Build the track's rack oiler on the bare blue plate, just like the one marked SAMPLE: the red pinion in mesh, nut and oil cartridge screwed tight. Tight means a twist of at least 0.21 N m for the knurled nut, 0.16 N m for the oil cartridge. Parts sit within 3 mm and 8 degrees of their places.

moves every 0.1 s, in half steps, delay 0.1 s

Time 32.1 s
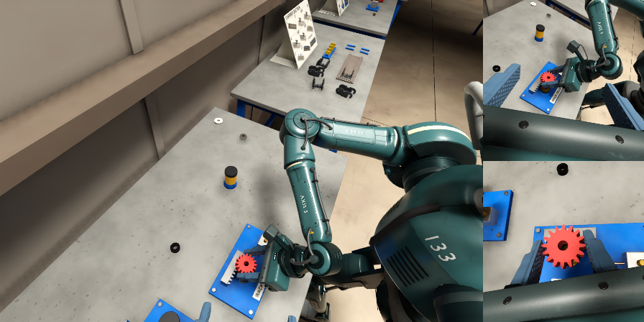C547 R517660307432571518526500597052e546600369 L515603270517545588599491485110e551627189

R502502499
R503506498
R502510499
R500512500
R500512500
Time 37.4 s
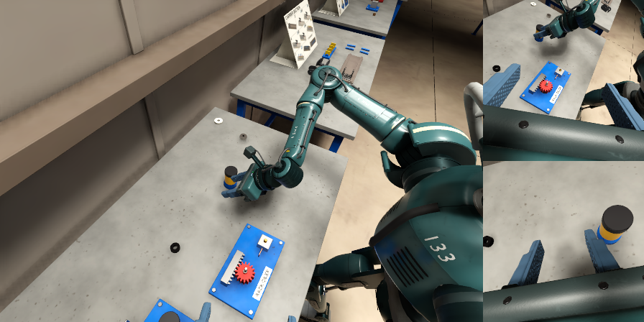C547 R504657367433569529540500592056e570593414 L515603270517545588599491485110e551627189

R486504609501508502500
R486504609501506502500
R488504611501506502500
R489506610500508500500e552500528
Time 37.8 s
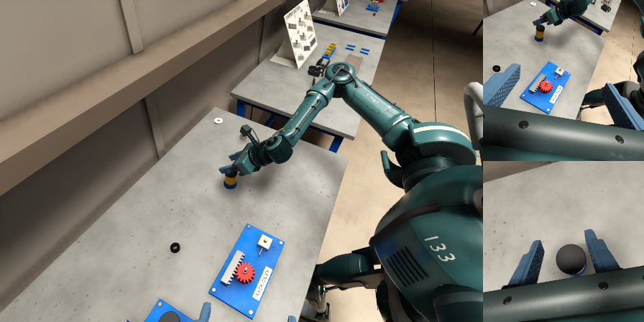C547 R501658391434568532544500590056e584595425 L514603270517545588599491485110e551627189

R490508611500508500500
R489508610501508502500
R492510610501508502500
R492510610501508502500
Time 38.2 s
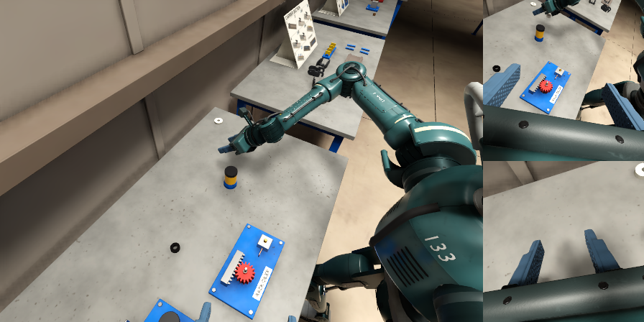C547 R499660415436568536549500587056e595596430 L515603270517545588599491485110e551627189

R492510610501506502500
R492510610501506502500e521502507
R494512609502508503500e507502502
R494512609502508503500
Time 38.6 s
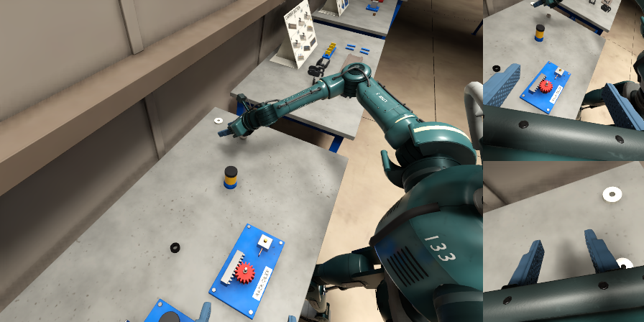C547 R497662438438567540553500584056e600598432 L515603270517545588599491485110e551627189

R495514611501508502500
R496518609501508502500
R498522605501506502500
R498524585501506502500
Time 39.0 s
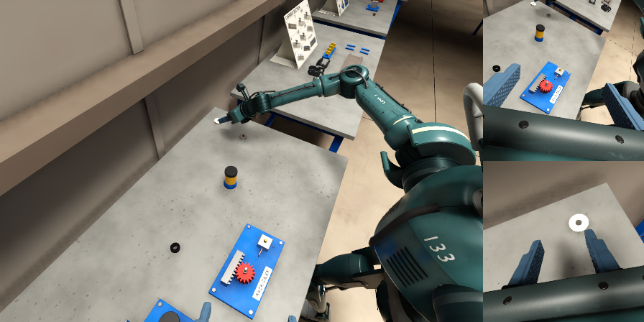C547 R497666462439566544558499581056e600599432 L515603270517545588599491485110e551627189

R497528558e482524496
R498522530501502502500
hold
hold
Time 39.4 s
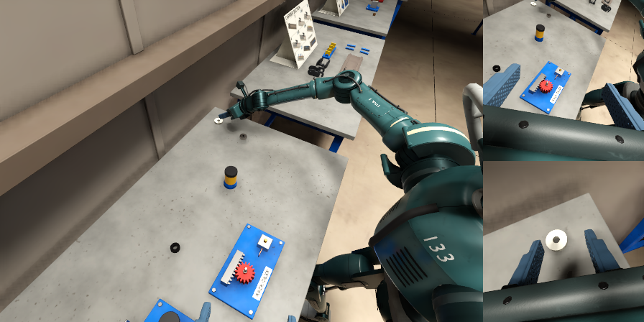C547 R496671473440566545560500580056e596604431 L514603270517545588599491485110e551627189

hold
R485514494
R471526489
R467534493
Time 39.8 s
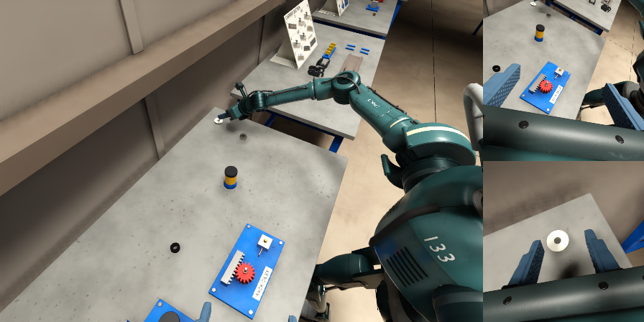C547 R494673472440565546560500580056e595604430 L515603270517545588599491485110e551627189

R475532504
R482530509
R487524510
R491516507
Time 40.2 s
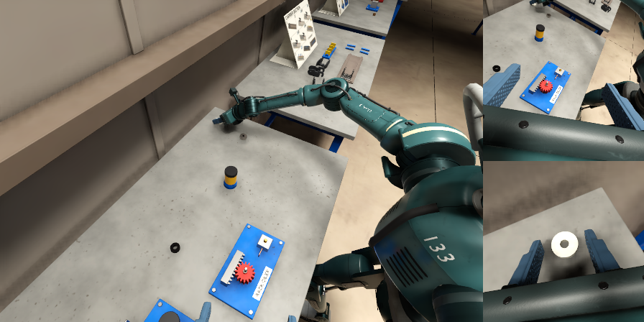C547 R489679472440566545560500580056e587609426 L515603270517545588599491485110e551627189

R494510505
hold
hold
hold
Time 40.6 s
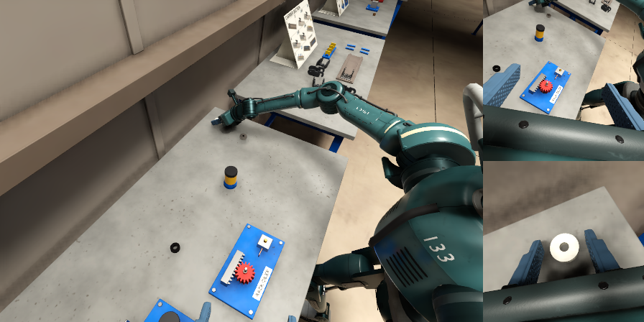C547 R488681473440566545560500580056e584611425 L515603270517545588599491485110e551627189

R500500500500500500474
hold
hold
hold
hold
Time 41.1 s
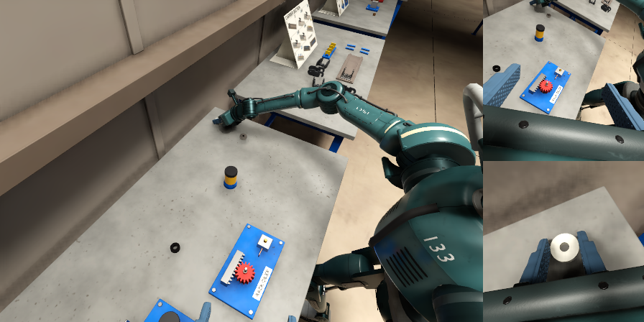C547 R488681473440566545560500580037e584611425 L515603270517545588599491485110e551627189

hold
R500500500500500500493
R500500500500500500504
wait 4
R501470494500498500500
R503442485500494500500
R507430457500488500500
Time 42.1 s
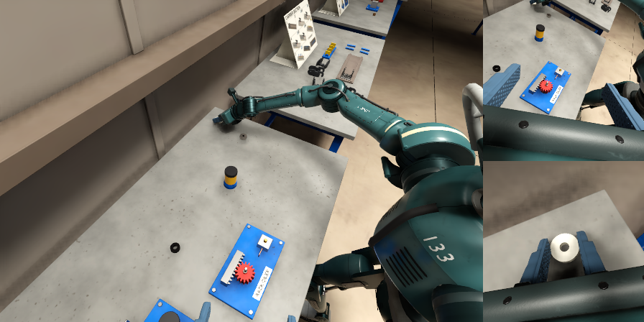C547 R488677473439565545559500581036e585609425 L514603270517545588599491485110e551627189

R511438426497482500500
R512452405497478500500
R516464396500478500500
R516472391500478500500e538484513
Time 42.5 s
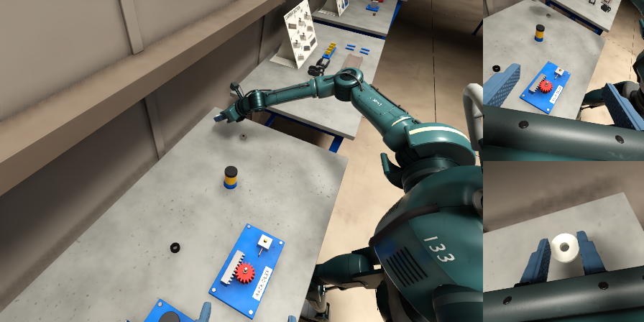C547 R490665457434566536548500588036e596602431 L515603270517545588599491485110e551627189

R515478389499476498500e530486509
R515482389499476498500e522488506
R518486390500476500500e522494506
R518486390500478500500e512496503
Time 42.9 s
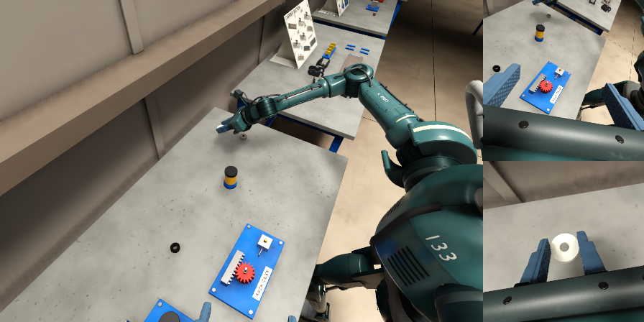C547 R494660433429566525533500595036e603599433 L515603270517545588599491485110e552627188

R518486390497478500500
R518490387497476500500
R517492388500476500500
R518492390500478500500
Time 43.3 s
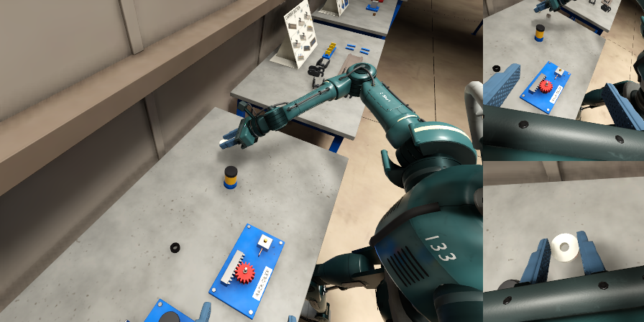C547 R498657410425565512516500599036e605598433 L515603270517545588599491485110e551627189

R518492387500476500500
R520492388500476500500
R518494390500476500500e465488487
R518496390499478498500e456486483
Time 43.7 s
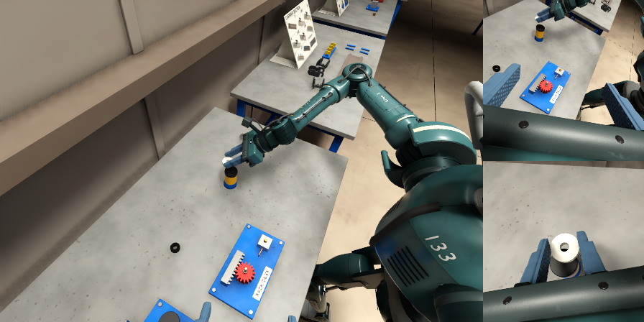C547 R502655386424565500499500600036e601598432 L515603270517545588599491485110e551627189

R520496388499478498500e456496483
R520496388500478500500e451500480
R520496388500476500500e448500475
R520498388500476500500e443496469
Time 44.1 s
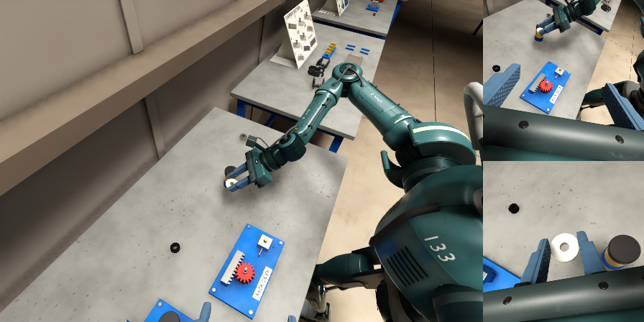C547 R506654362425565487483500599036e591596428 L515603270517545588599491485110e551627189

R522500389500478500500
R521498390500478500500
R521500390500476500500
R521504390500476500500
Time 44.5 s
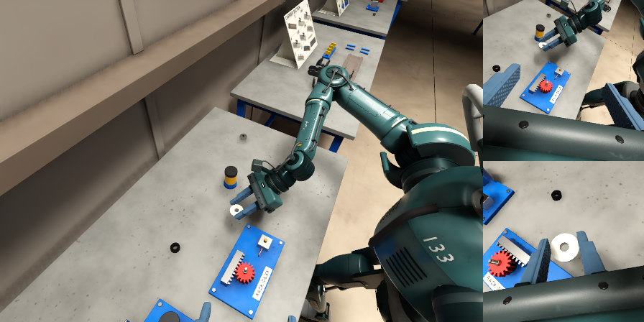C547 R510654338429566475467500594036e578596421 L515603270517545588599491485110e551628189

R522506389500478500500
R521508390498478501500
R521514397497478500500
R515522422499482498500
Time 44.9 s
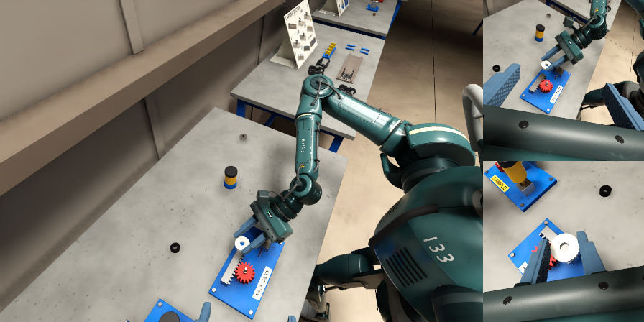C547 R515656315434565463452500587036e564597408 L515603270517545588599491485110e551628189

R511526449500488500500
R506518478
R504506495500498500500
hold
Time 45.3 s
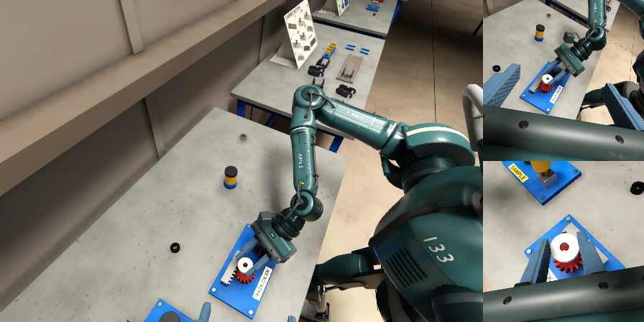C547 R517660305437565459445500584036e558601400 L514603270517545588599491485110e551628189

hold
hold
R500504497
R502508496
R503510498
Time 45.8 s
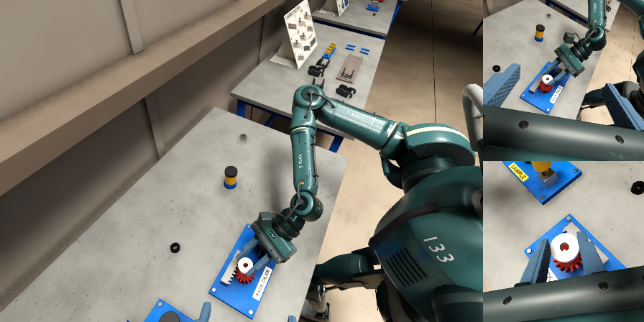C547 R517660305437566458445500584036e558601400 L515603270517545588599491485110e551628189

R502510499
R500512500
R500512500
R500510500
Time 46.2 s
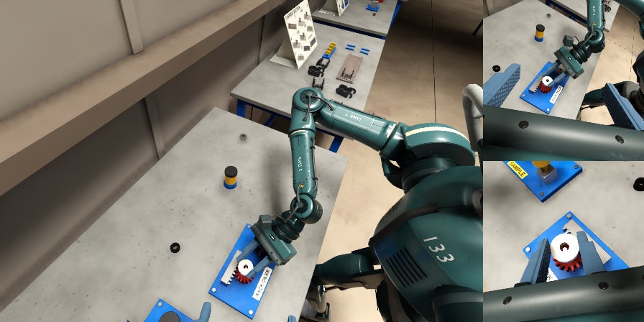C547 R517662305437565458445500584036e558603400 L515603270517545588599491485110e551628189

R500510500
R500510500
R500510500
R500510500
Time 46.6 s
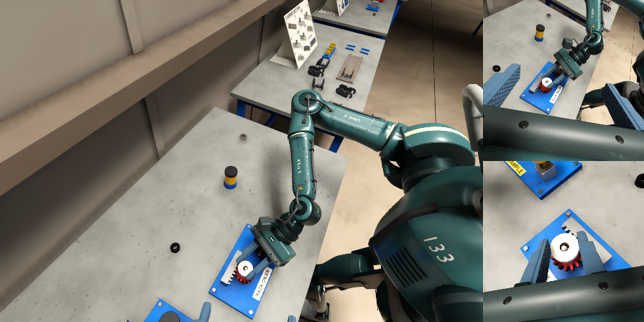C547 R517664305437565458445500584036e557605400 L514603270517545588599491485110e551628189

R500510500
R500510500
R500510500
R500510500
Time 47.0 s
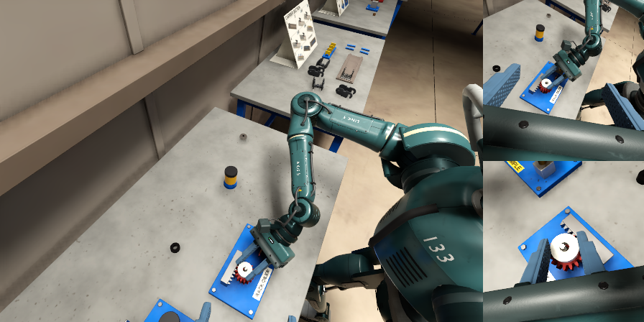C547 R517667305437565458445500584036e557607400 L515603270517545588599491485110e551628189

R500510500
R501514502
R500500500
hold
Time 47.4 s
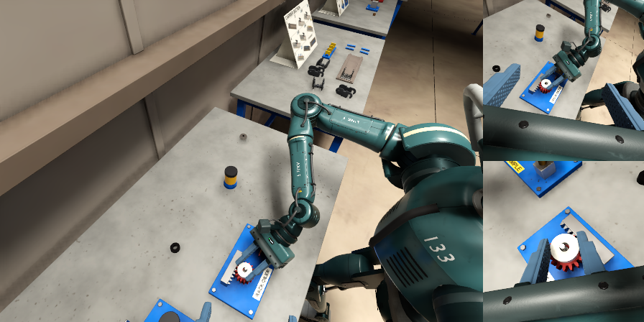C547 R517667305436564458445500584036e558608400 L515603270517545588599491485110e551628189

hold
hold
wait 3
R501498502
R503496500
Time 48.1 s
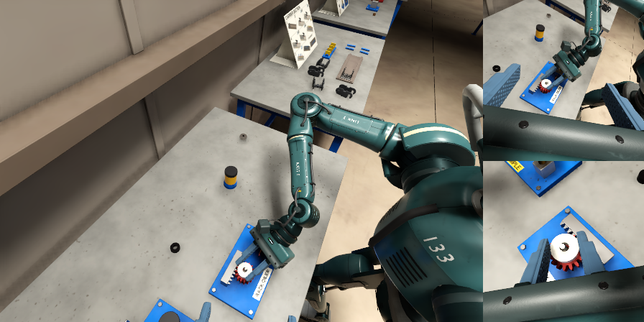C547 R517667305437565458445500584036e557607399 L515603270517545588599491485110e551628189

hold
hold
R502504499
R500506500
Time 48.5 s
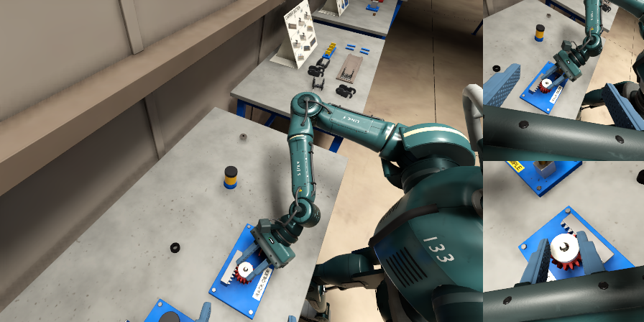C547 R517666305437565458445500584036e557607400 L514603270517545588599491485110e551628189

R501508502
R501508502
R501510502
R500508500
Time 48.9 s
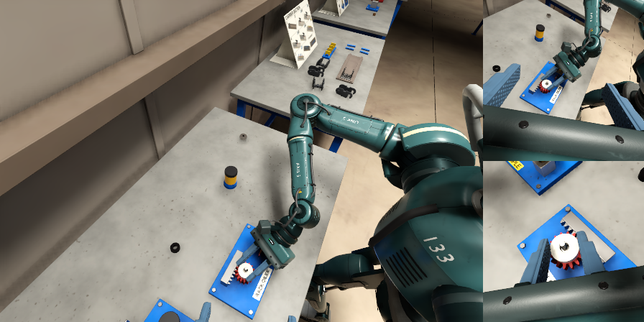C547 R517668305437565458445500584036e558608400 L514603270517545588599491485110e551628189

R500506500
R501508502
hold
hold
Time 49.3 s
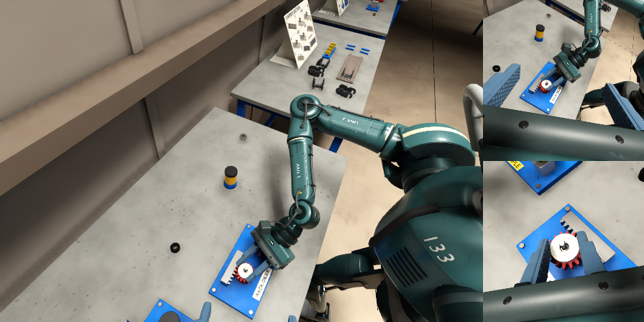C547 R517668305436565458445500584036e558609400 L515603270517545588599491485110e551628189

R500500500500500500500
hold
hold
hold
R500500500500500500510
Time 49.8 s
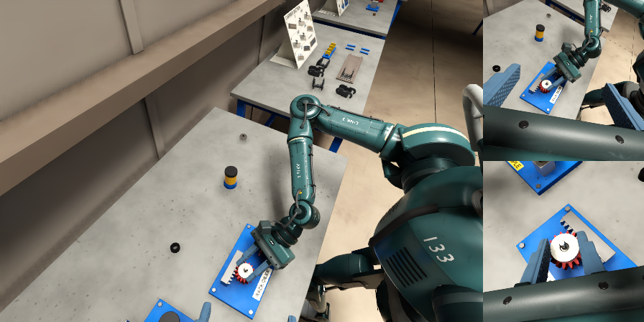C547 R517668305436564458445500584036e558609400 L515603270517545588599491485110e551628189

hold
hold
hold
R498498501
R499480508500502497500
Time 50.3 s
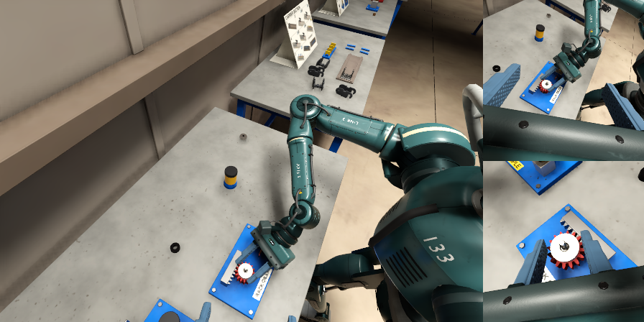C547 R517668305436564458445500584046e558609400 L515603270517545588599491485110e551628189

R500464520500506497504
R502462554502514499500
R502472590502522499500
R504484609502526499500
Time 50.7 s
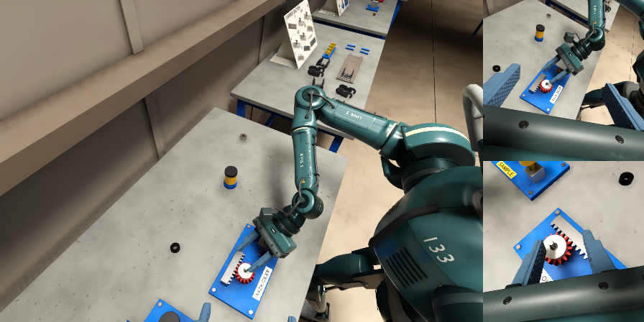C547 R518662313434566463451500587050e560604404 L514603269517545588599491485110e551628189

R504492613502526499500
R504498613502526499500
R504502616502526499500
R504502616502526499500
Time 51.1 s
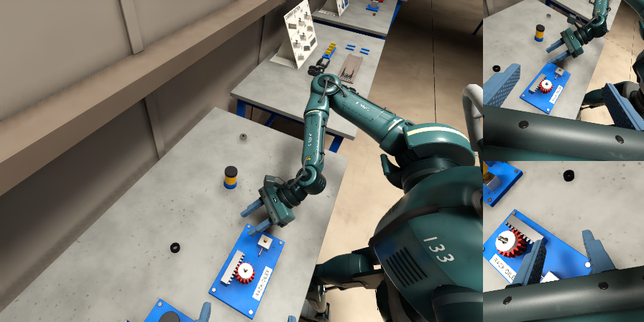C547 R519660337429567477469500595050e574601418 L514603270517545588599491485110e551628189

R506504615502526499500
R506506615500526497500
R506506615499526498500
R504506616502528499500
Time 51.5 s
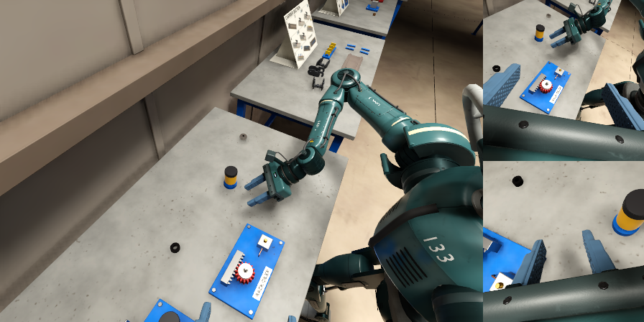C547 R520661362427567491488500599050e593602429 L514603270517545588599491485110e551628189

R506506615502528499500
R506508615502526499500
R507508616500526500500
R507508616499526498500
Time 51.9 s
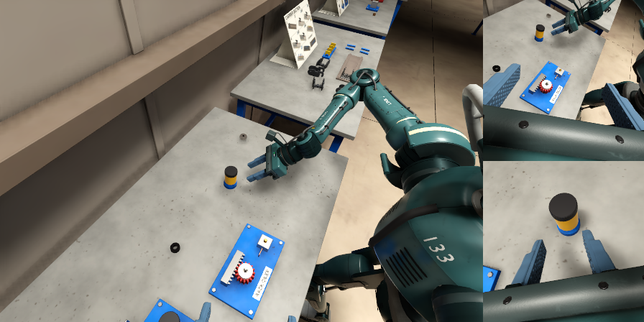C547 R521663387427568506507499600050e611603435 L514603270517545588599491485110e551628189

R506510615500526497500
R506510615502526499500
R507510616502528499500
R507512613500528500500
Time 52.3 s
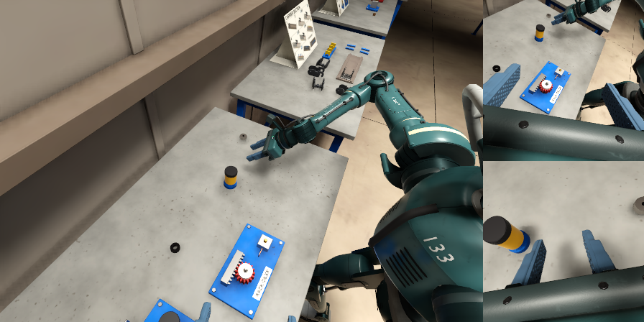C547 R523665411430569520526499596050e624604435 L514603270517545588599491485110e551628189

R507512613500526500500
R506514615499526498500
R505516608500524497500
R502518587502520499500
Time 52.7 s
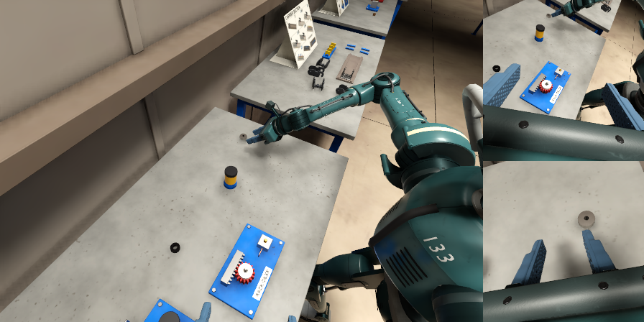C547 R524668436436570532545500590050e629605435 L515603270517545588599491485110e551628189

R500516561500516500500e487494500 Le498500501
R497510532
hold
hold
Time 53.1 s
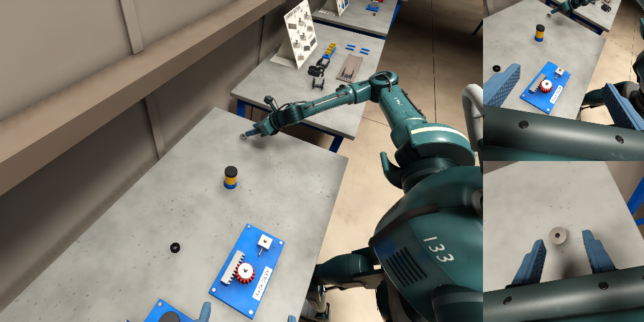C547 R524670447439570538552499585050e627604435 L514603270517545588599491485110e551628189

hold
R484514495
R468526495
R466534499
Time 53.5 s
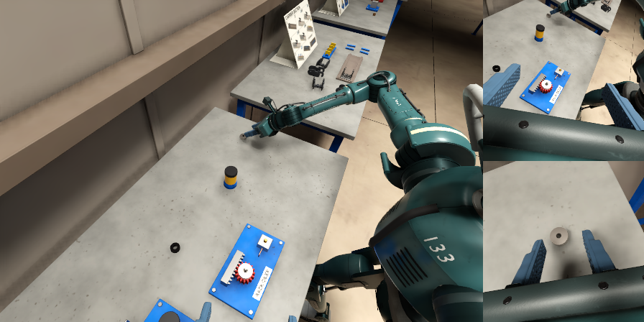C547 R522672446439570538552499585050e626604435 L515603270517545588599491485110e551628189

R475534507
R483530508
R488524507
R491516505
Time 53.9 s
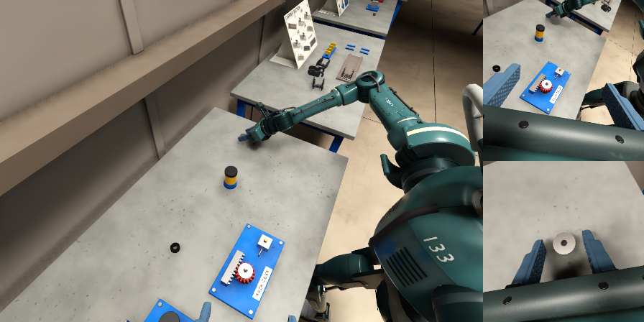C547 R517679448439570538552499585050e617605435 L515603270517545588599491485110e551628189

R494510505
hold
hold
R500500500500500500472
hold
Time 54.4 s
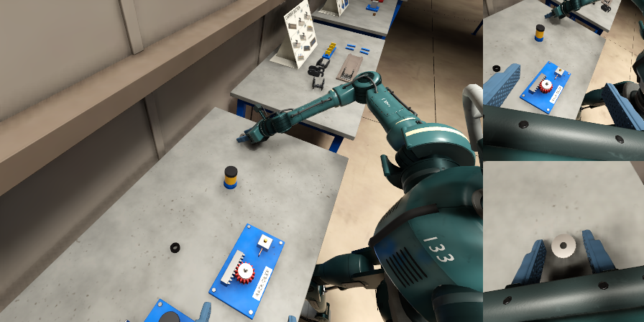C547 R516681448439570538552499585050e615605435 L515603270517545588599491485110e551628189

hold
hold
hold
hold
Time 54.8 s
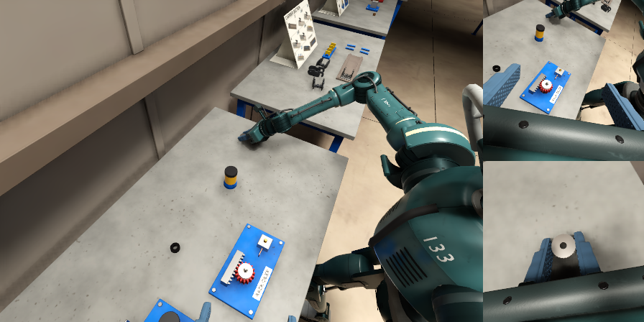C547 R516681448439570538552499585029e615605435 L515603270517545588599491485110e551628189

hold
hold
R499470496498498501500
R499440486498494501500
R500428457500486500500
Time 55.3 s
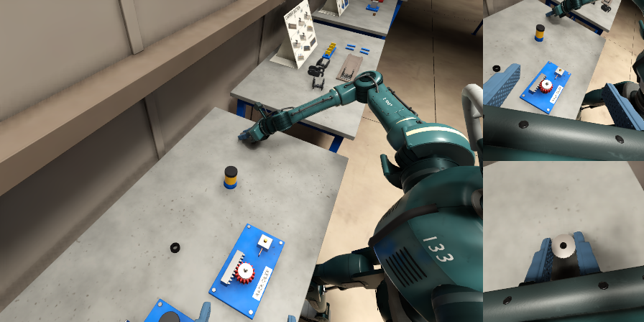C547 R516677448439570537551500586029e616605435 L514603270517545588599491485110e551628189

R499434427500480500500
R497446408500478500500
R498460400500478500500
R499472394500476500500
